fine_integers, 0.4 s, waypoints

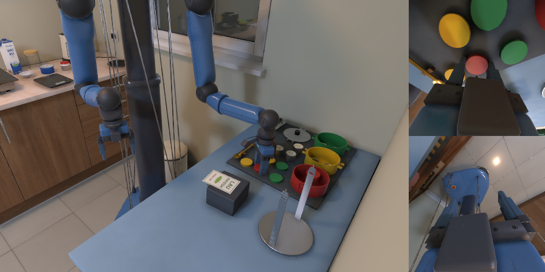R 270 -170 119, 0 0 -100, 0 -100 0, 94. L 426 366 26, 0 0 -100, 98 -21 0, 50. Base. Camera 1140 -186 716, -78 32 -53, 37 93 3
27001,-16982,11890,-31412,-1,-12,9400,42603,36564,2551,24388,19782,-10,4975,0,0,0

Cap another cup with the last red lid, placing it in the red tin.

26985,-16997,11903,-31411,-1,-14,9400,42456,39219,7393,24385,19778,14,4141,-7,-13,-1
